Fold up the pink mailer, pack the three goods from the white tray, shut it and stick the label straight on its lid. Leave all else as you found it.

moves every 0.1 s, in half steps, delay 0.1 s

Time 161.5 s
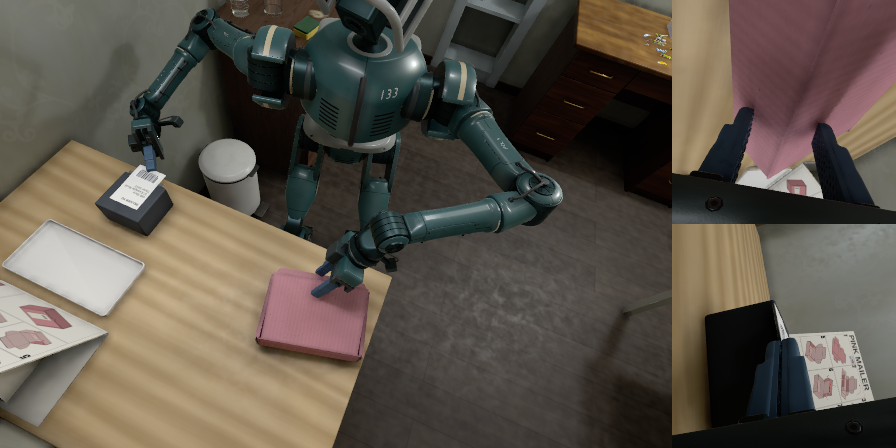C559 R406688394532499405500400501000e430656499 L513679320448585491485480403053e611630350

L496476486557500491527
L495480482550500493500
L494486480543500496522
L497492481533500495500
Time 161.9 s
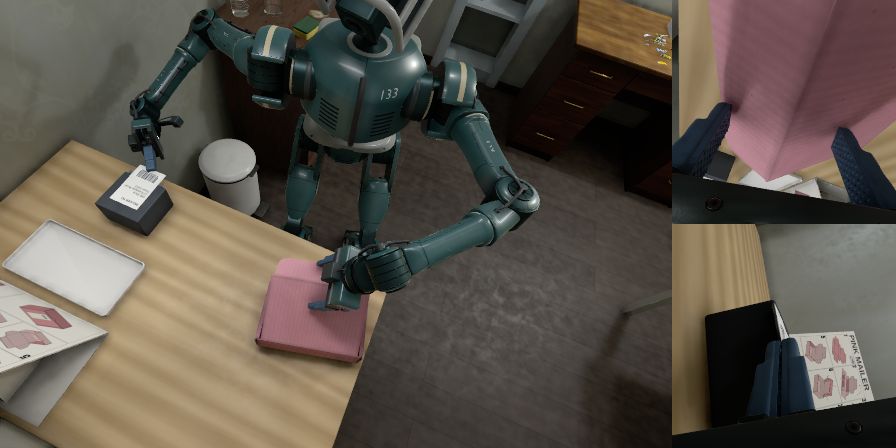C559 R406688394532500405500400501000e430656499 L512675317454585524484519403089e597632347

L498500482524500496514
L499506484513500498500
L499510488
L499514496496500501500
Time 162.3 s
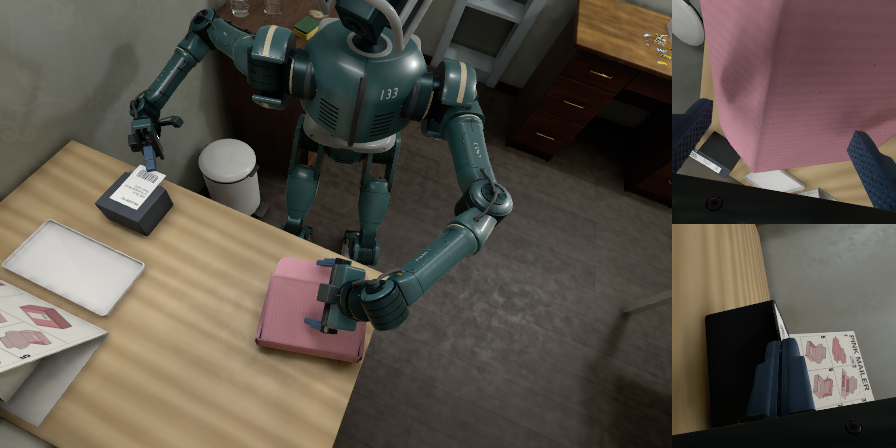C559 R406688394532500405500400501000e430656499 L511675314456581538484535407107e588634346

L501518502487498502500
L502518506482498502500
L502516506482500502500
L501510504488500501500
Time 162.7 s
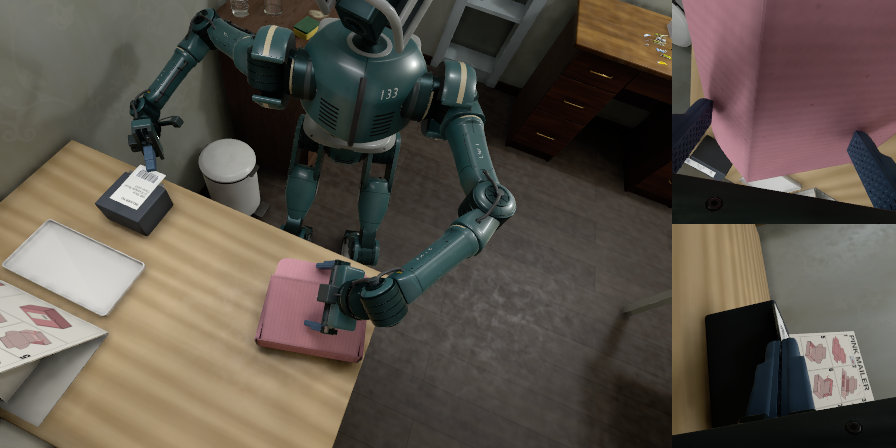C559 R406688394532499405500400501000e430656499 L512678314454584530485526405108e594634347

hold
hold
hold
L502508503491500501500
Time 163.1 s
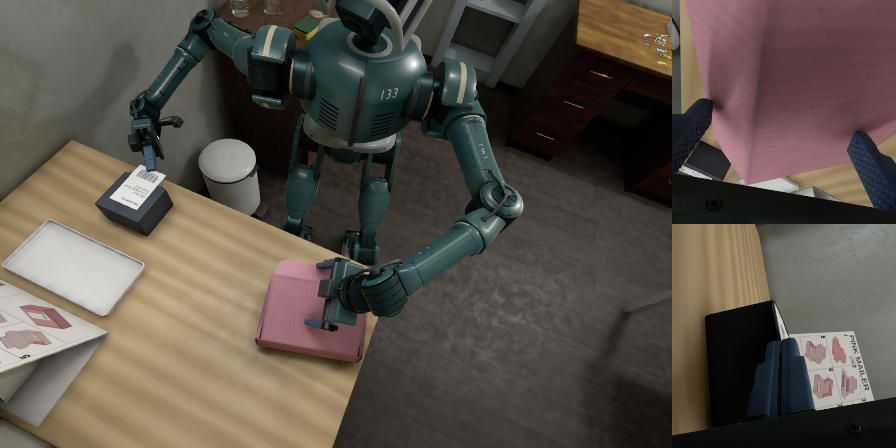C559 R406688394532499405500400501000e430656499 L512679314454585527485522404108e595634347

L502514506482500502500
L502514503481500503500
L499510498487500502494
L499508496491500501500
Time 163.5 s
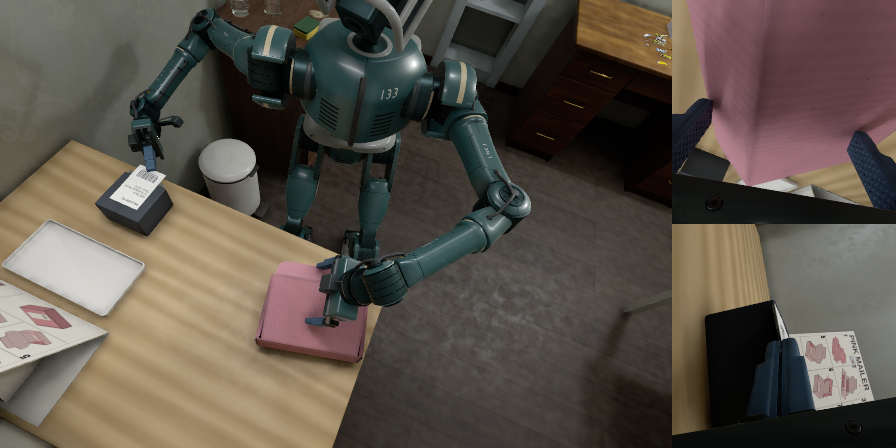C559 R406688394532499405500400501000e430656499 L512681315452586517484511402107e601634347

L499506496491500501493
L498506494491500501500
L499506496494500502495
L498504494494500502500
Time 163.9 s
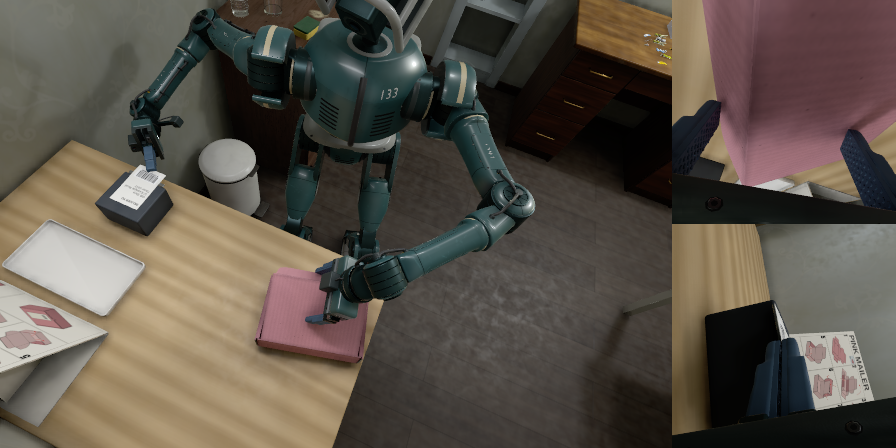C559 R406688394532499405500400501000e430656499 L512682314452587512484505401093e602634347

L499504496496500501495
L500504493497500499500
L498504494497500499495
L498504494
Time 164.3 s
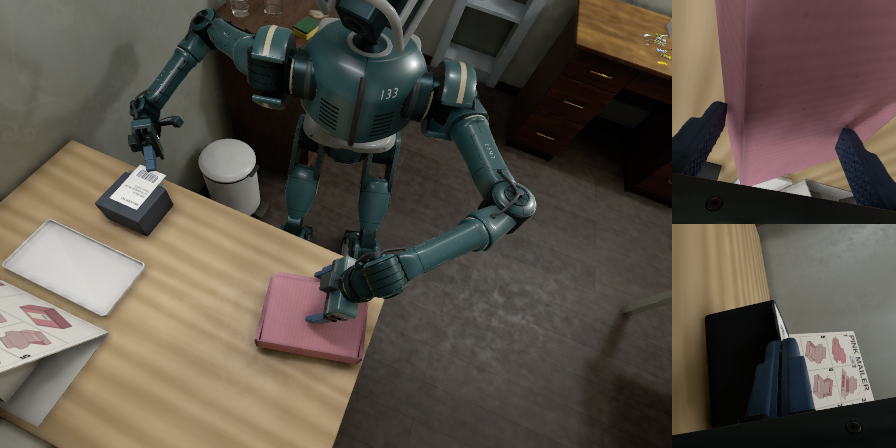C559 R406688394532499405500400501000e430656499 L512683313451587510484502401087e602634347

L499504496498500501495
L499504496e500496500
L499504496
hold
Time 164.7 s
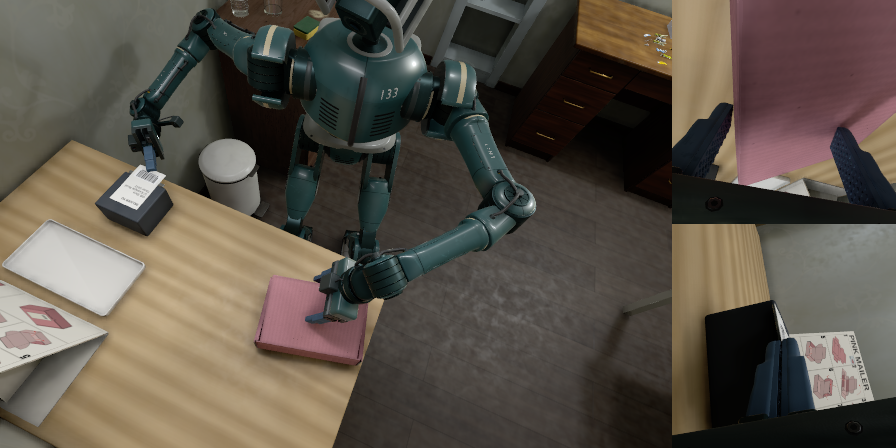C559 R406688394532499405500400501000e430656499 L511683312451587508484500401078e602634347

hold
hold
L500504500500500500495
hold
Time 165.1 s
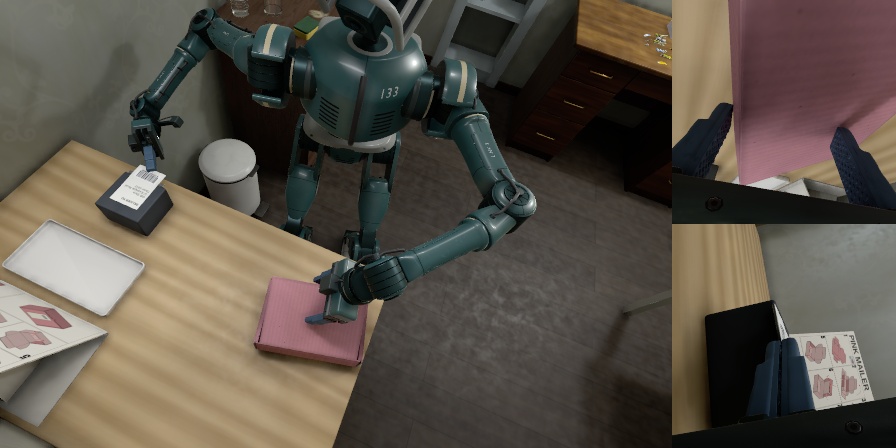C559 R406688394532499405500400501000e430655499 L511683312451587508484500401078e602634347

hold
hold
L500502500
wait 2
L500504500493500500500
L500506500487500502496
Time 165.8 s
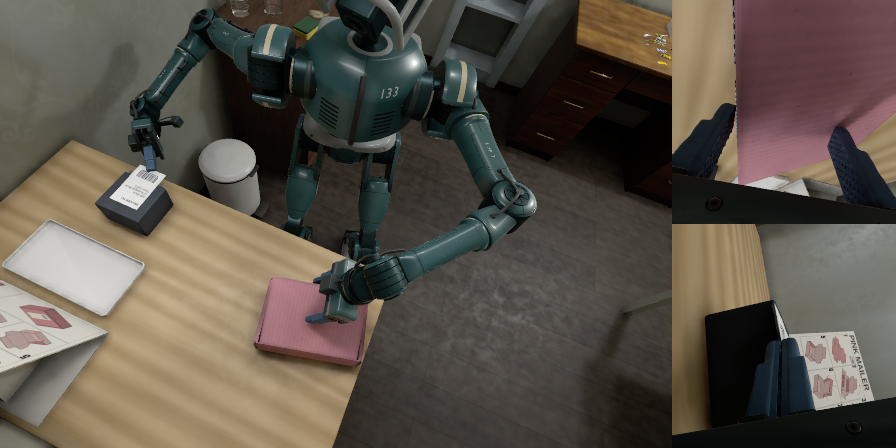C559 R406688394532499405500400501000e430655499 L511683312450586508484500401074e602634347

L499506498488500501500
L499506496493500500494
L499506496494500499500
L500508500496500501500
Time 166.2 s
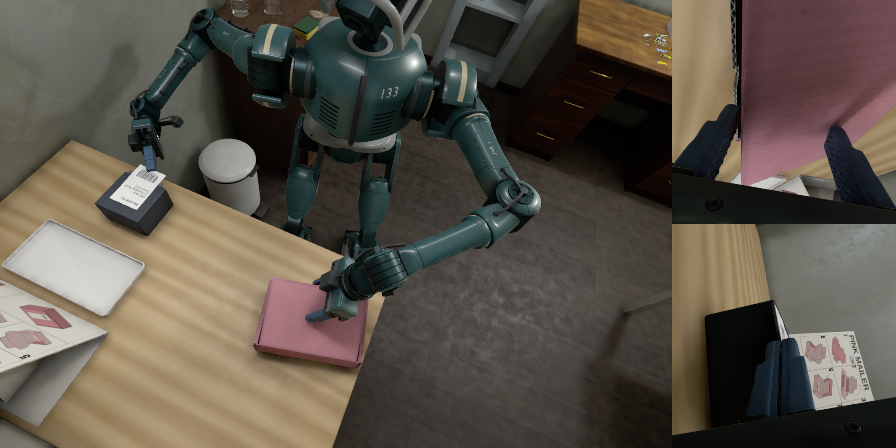C559 R406688394532499405500400501000e430655499 L511684311450586501484492402067e604633348

L501508502496500501500
L501510502
L501510502497500499500
L502512503
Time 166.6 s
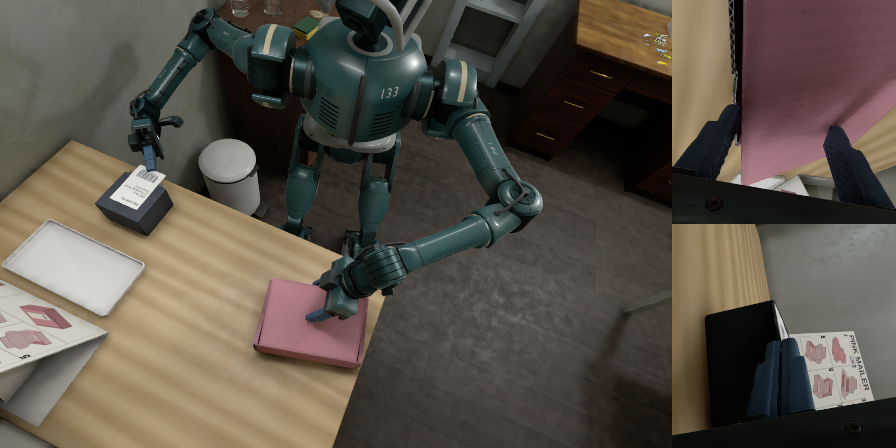C559 R406688394532499405500400501000e430655499 L511685312449586497484488402067e606633348

L502514506504500499500
L501514509511500498504
L502510511519500497500
L502508513526500495510
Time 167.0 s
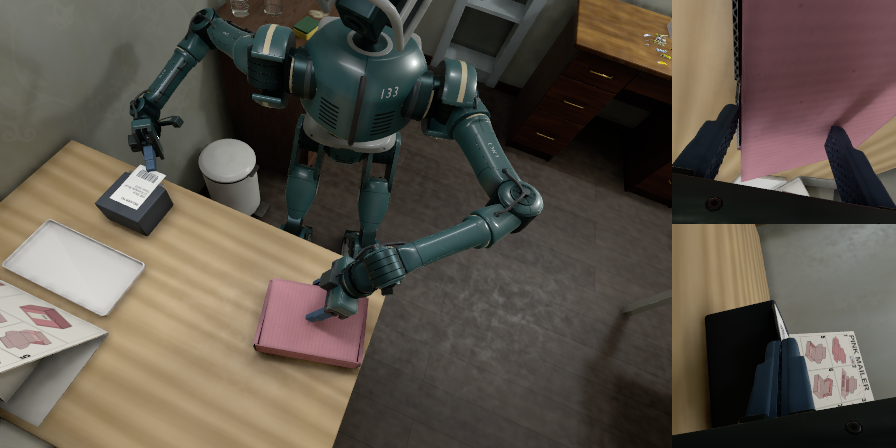C559 R406688394532499405500400501000e430655499 L511686313449586500484490402072e605635348

L502510513524500496500
L501508509518500498500
L500508507511502498500
hold
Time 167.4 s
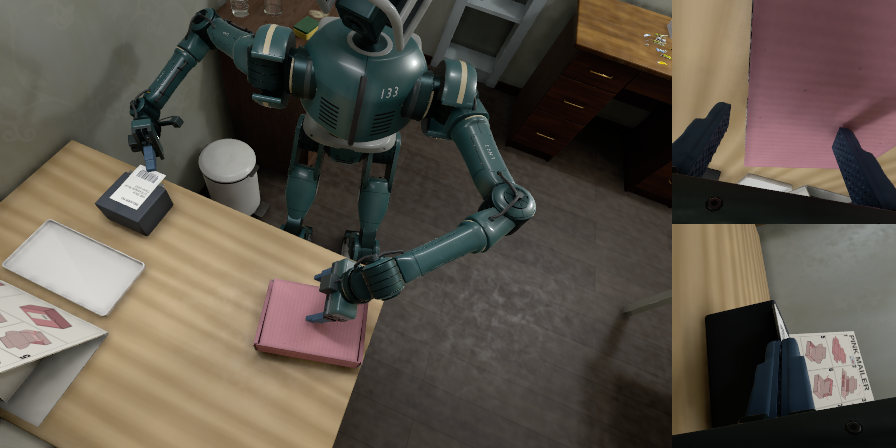C559 R406688394532499405500400501000e430655499 L512687315451586512484504401082e603636347

hold
hold
R500492500509500496500 L501508504504500499503
R500482500519500492500 L501514504
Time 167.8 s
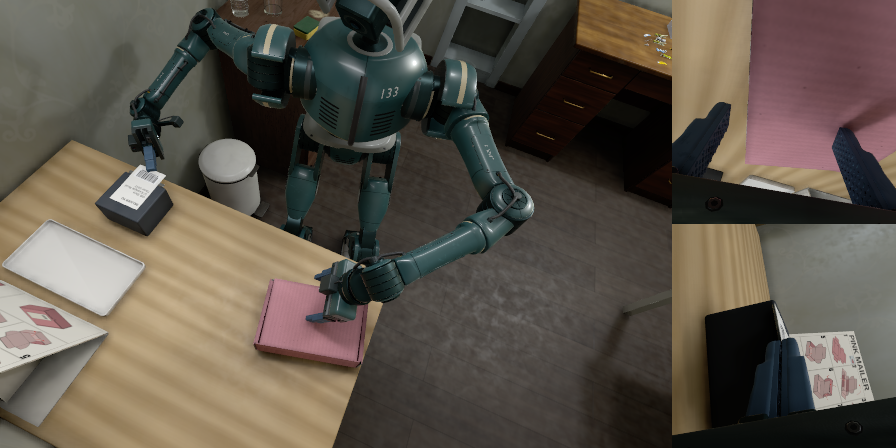C559 R406688394532499405500400501000e430655499 L512687315451587512484505401082e602636347

R501478497523500492500 L501516504
R502478499521500491500 L499516503503500498500
R502472503513500494500 L501516502
R503468508 L501518502504500499500
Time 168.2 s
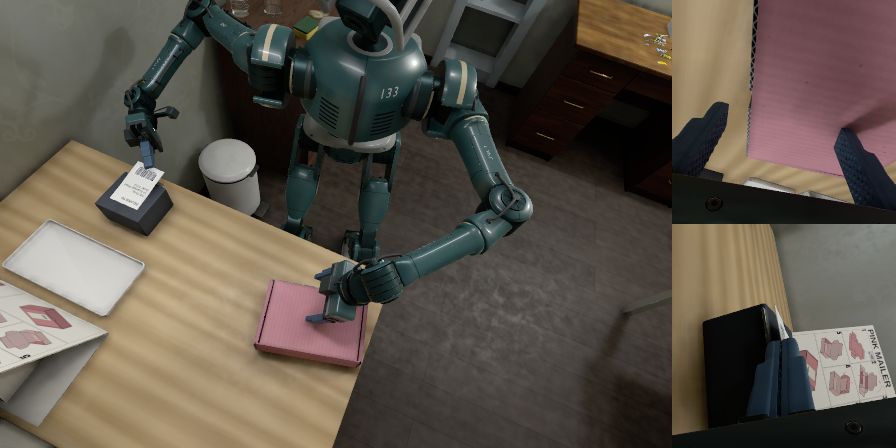C559 R406683393532512406494401485000e428643500 L512690315452587513484506402085e602638347

R504464509 L501514502
R508466504 L499512503
R527478475500496500500 L499510510
R547490445500494500500 L502508521
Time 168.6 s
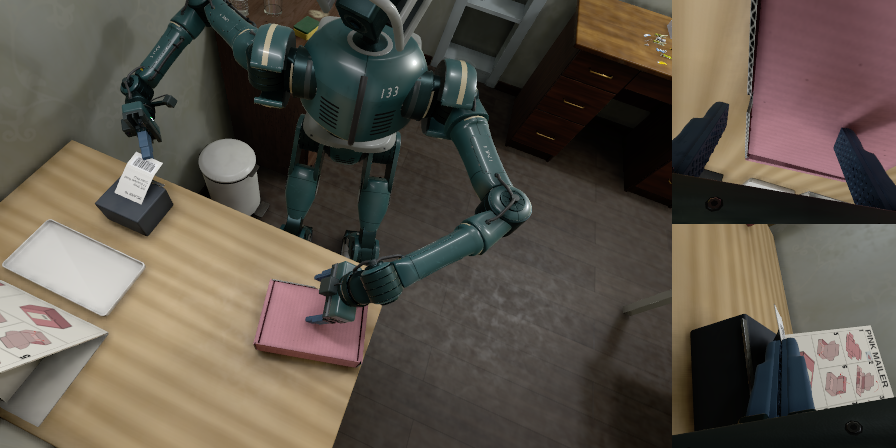C559 R407676395533513406493401484000e429639501 L512690315451586513484506401085e603638347

R558494428500492500500 L502506532505500497500
R561496426500494500500 L502506539
R561496426500494500500 L500506543
R559496430500494500500e462516461 L501506540
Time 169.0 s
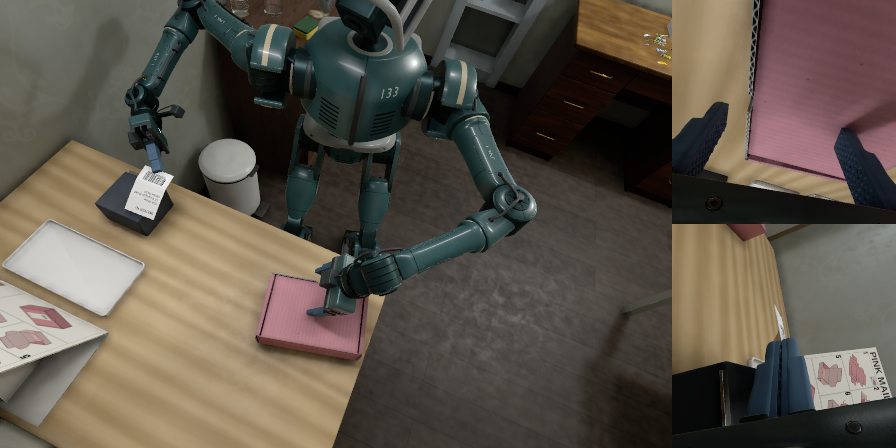C559 R419675380537513408494401484000e422641495 L512690321452587513484506401085e606637348

R559496430500492500500e459520453 L502506532e511496505
R561496429500492500500 L503504522503504498460e503494501
R559496427500494500500 L502490513497524495460e489488498
R558496428500494500500 L503474508489548491460
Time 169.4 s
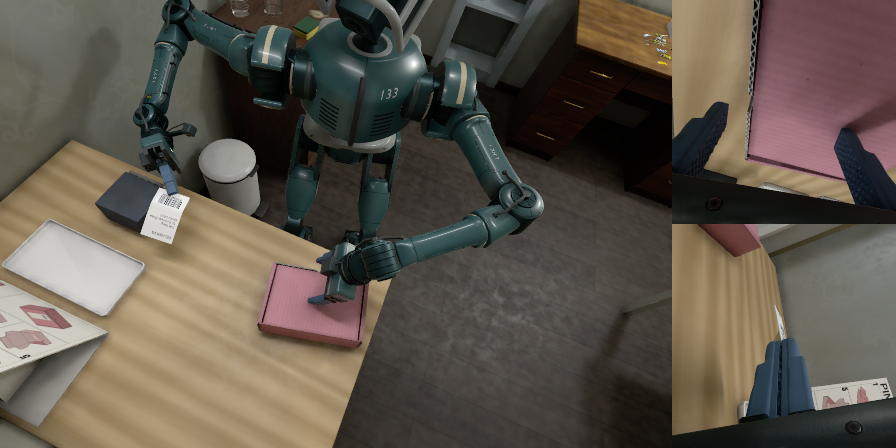C559 R432674364542513410495401484000e413645483 L513690326453587514482506402078e607635348

R562494430500494500500 L500460500482560488460
R561496433500494500500 L500464493479562487466
R569496437500492500500 L497474481479562487500
R569496445501494502500 L494484473481558489500
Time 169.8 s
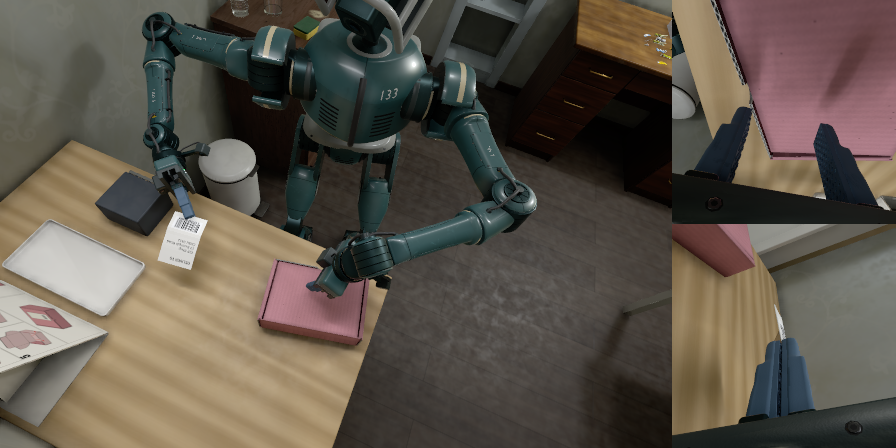C559 R443673351546512412495401484000e406647471 L513684326465592519448498415046e600632347

R553498465501496502500 L492492477486542493500
R534498482 L494496484492526496500
R521498491499498498500e494494477 L498498489495516496500
R521498491e492484474 L496498491495514496500
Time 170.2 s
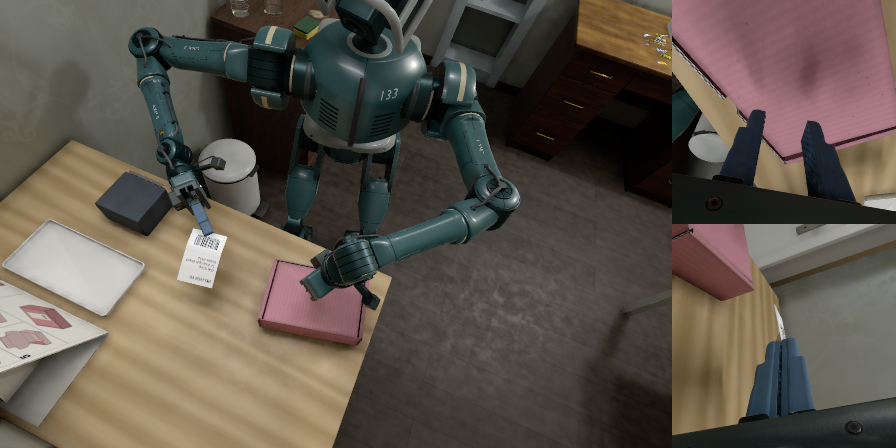C559 R454672342549513414497401483000e402648458 L512681321477595519422494437030e590630347

R521500491500498500500e491478472 L498498489493514497500
R522502490e492478469 L498498489493514497500
R522500490500498500500 L498498489493514497500
R522498490500498500500 L495500489495516496500
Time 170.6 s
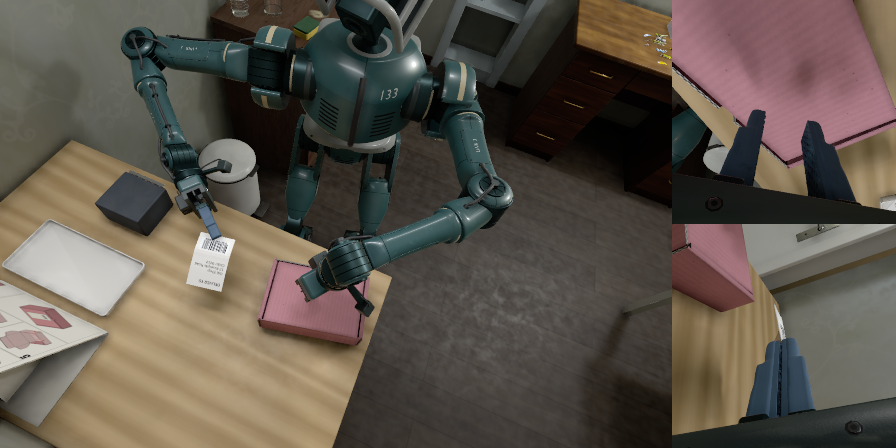C559 R458672340550513414496401483000e400645453 L511681319480596518417493445030e587629347

R533498488500498500500 L494498484492522496500
R543498486500496500500 L493494478489530495500
R550500486e496466433 L493494476489534495500
R558500483500496500500e499474426 L491494472487540492500
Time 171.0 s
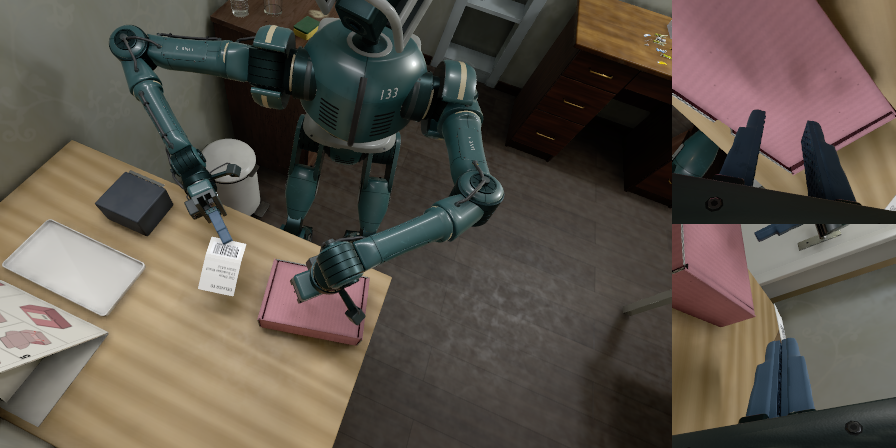C559 R465672338552513415497401483000e399638444 L510680316486598515409493459030e582628347

R573502480500496500500e506476412 L488494464482548491500
R588502480500496500500e515480396 L484492458479556490500
R592504480e521496397 L485492455479560487500
R592508482e529504396 L487492463483550489500
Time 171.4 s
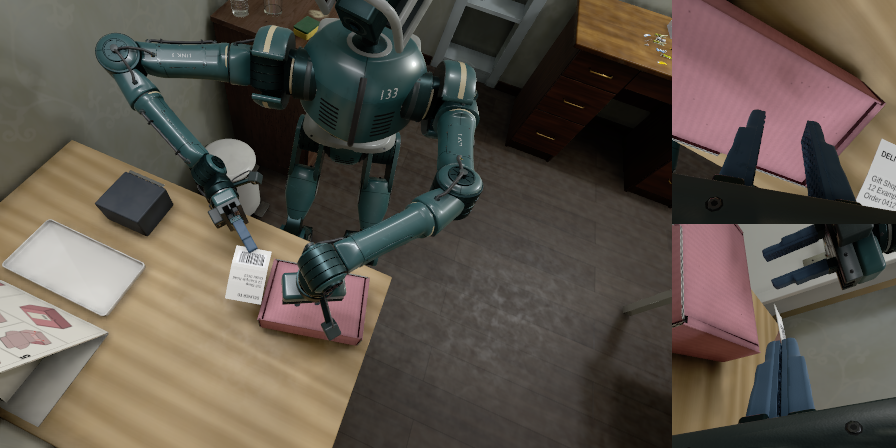C559 R482672333554513417498401483000e401633420 L507679308497600506400497498030e567626351

R589512486502500499500 L494494480489526495500
R594510486 L500498493
R592512487 L502500499500502500500
R573510490
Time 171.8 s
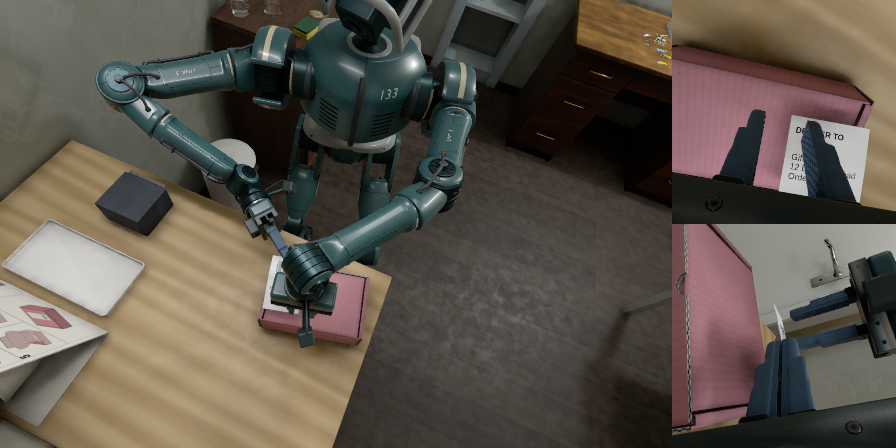C559 R499674330554513417497402483000e408633402 L506678304500600500401501516030e564626352

R538506496 L498502501500500500500
hold
hold
R500500500
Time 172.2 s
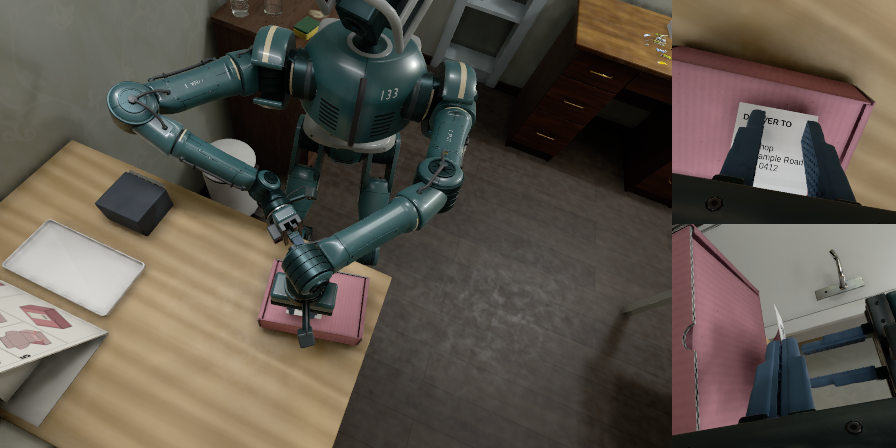C559 R509675328554513417497402483000e415633392 L506678304501600500401501516030e564626352

R500512500 L502506503
R499540503498502501500 L503520508
R499556506496502501500 L505532511500502500500
R501548504496502501500 L506536513
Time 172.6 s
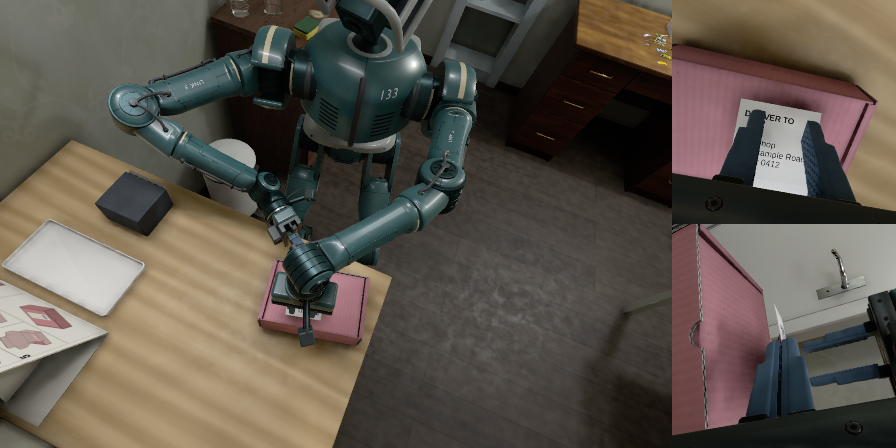C559 R509681329554513417498401484000e416638390 L506681305501600500401501516030e566627351

R501530502496500501500 L504536509
L502540506
R500506500 L501540502
R500500500 L502532499
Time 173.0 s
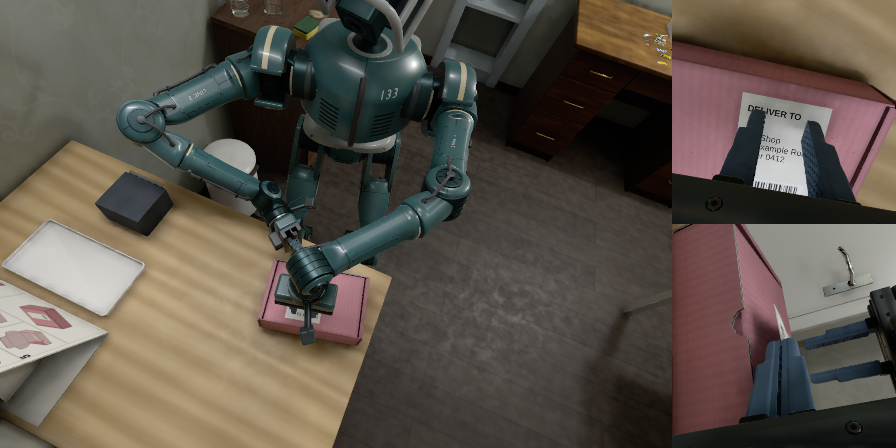C559 R509686329554511416498401486000e417642389 L507688307500600500401500517030e569630350

R500498500500500500512 L502522499
R500494500 L500510500
R496492505
R489494517 L500510500
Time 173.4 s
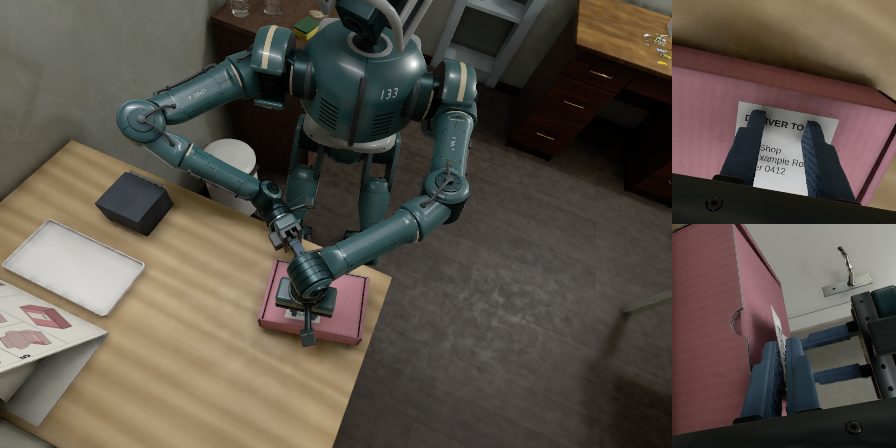C559 R509686329553511416498401486010e417641389 L507691307500600499401500517030e569632349

R482496527
R478496529
R465492523500500500538 L499502503
R434482513e448496585 L501486512
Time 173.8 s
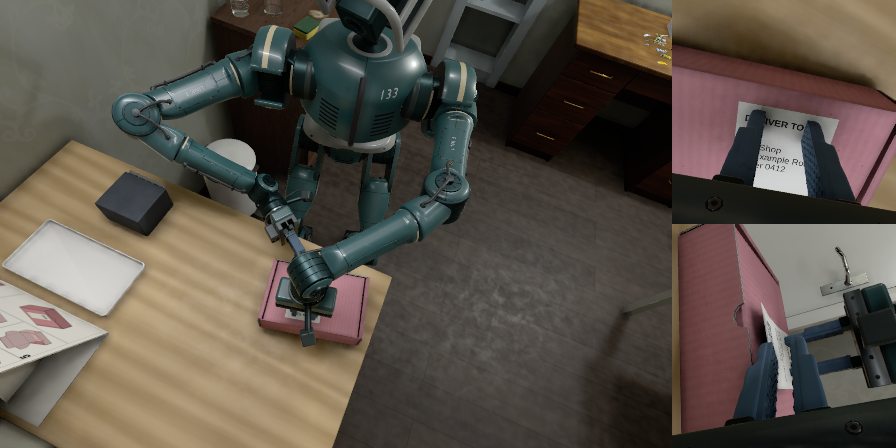C559 R505684335554510416498401486012e411640397 L507691307500600499401500517030e569632349

R408474506e436502624 L504476524
R398468505e443506641 L507484536
R400470504e461498629 L506508534
R398470503 L504528517
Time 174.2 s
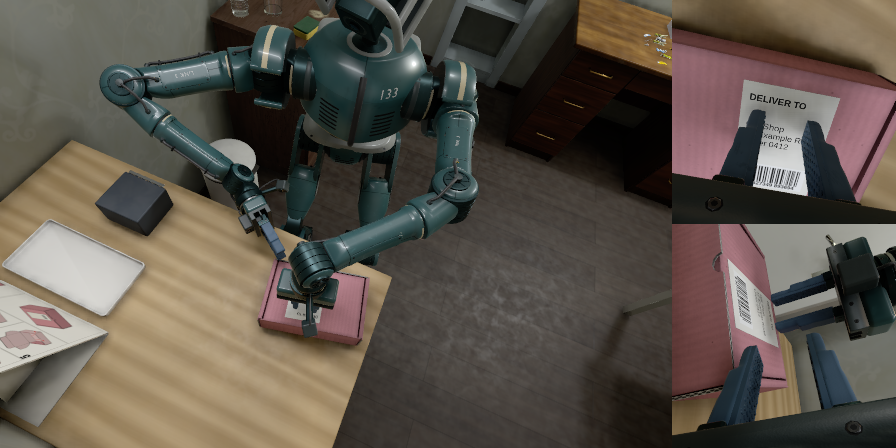C559 R487679337553511416498401486045e400640424 L508689313500600499401500517030e574629348

R405472501 L501528504
R417476502 L498516501
R431482500 L498512501
R442486500 L501504504
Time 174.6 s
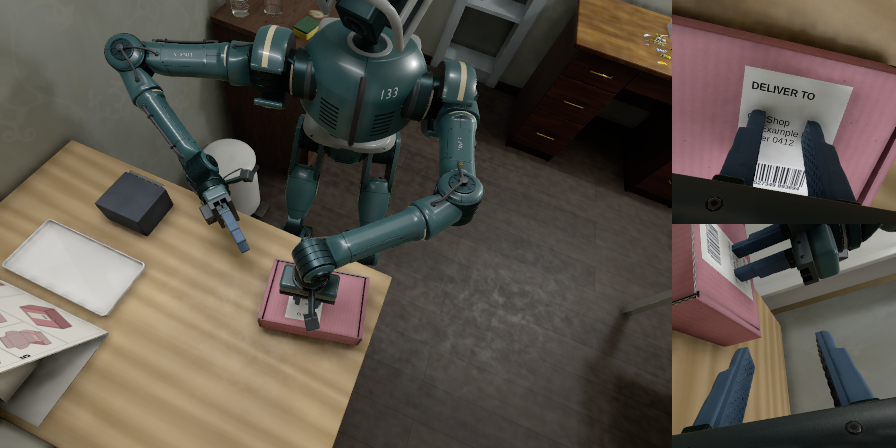C559 R470673338554511416498401486050e399640439 L508692314500600499401500517030e575631348

R468494499 L501488512
L502476525
L505482533
L507504532502500499500
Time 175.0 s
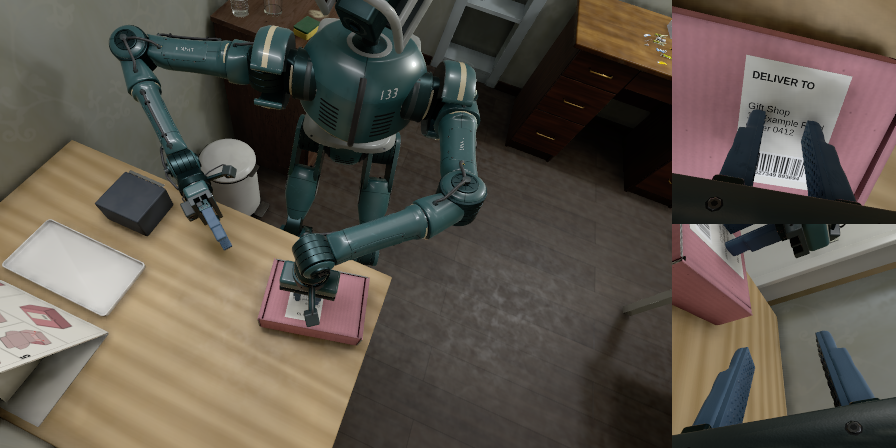C559 R462672338554511416498401486050e399640445 L509689317500600499401500517030e578628348

L503524519
R500500500 L502530506
L500520500
L501504502
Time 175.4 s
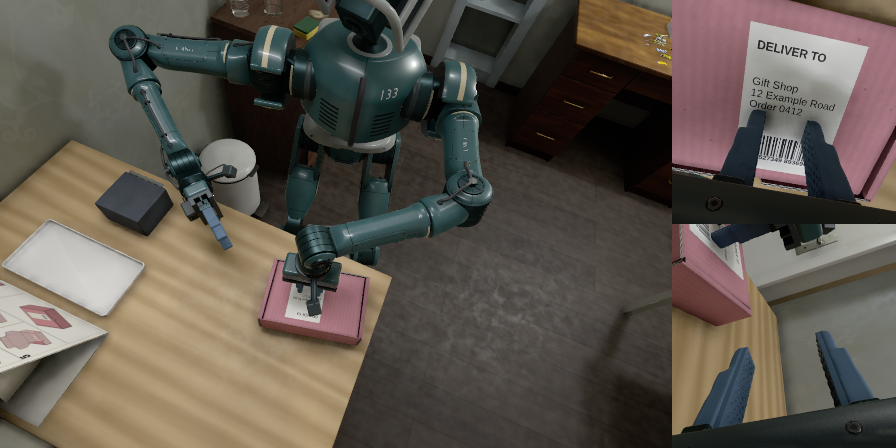C559 R462671338554510416498401486050e399639445 L509692320500600499401500517030e579630347

R499502498500502500500 L503488512
L504476524
L504482536
L506504534e514488500
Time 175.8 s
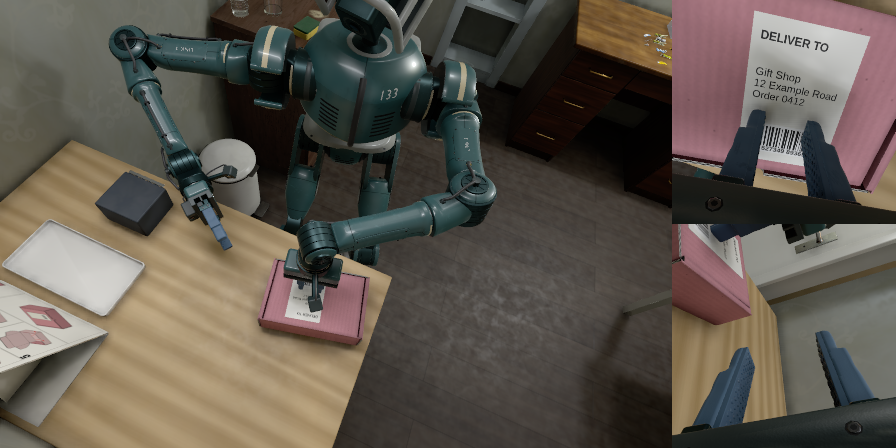C559 R462672338553510416498401486050e399640445 L510688324500600500401501517030e581628347

L505526518e509502499
L501528504
L500518500
L500494500
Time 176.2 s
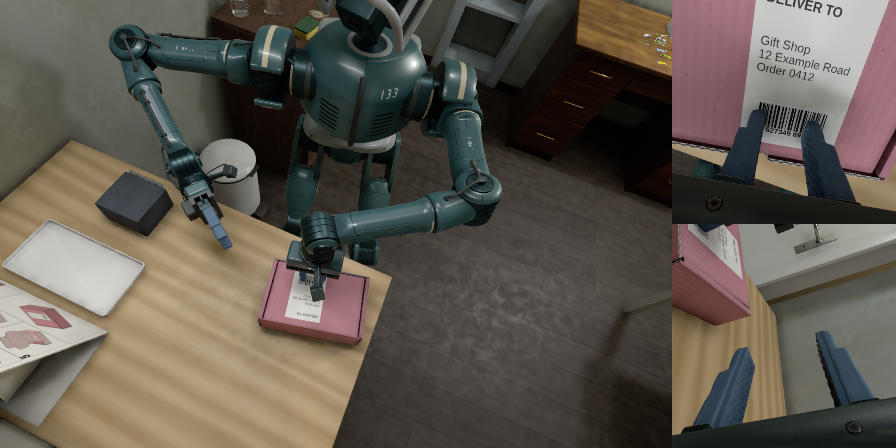C559 R462671338553510416498401486050e399639445 L511692327500600499401500517030e582628347

L500454500
L509416499500500500540
L534406494500500500540
L563426487500500500540
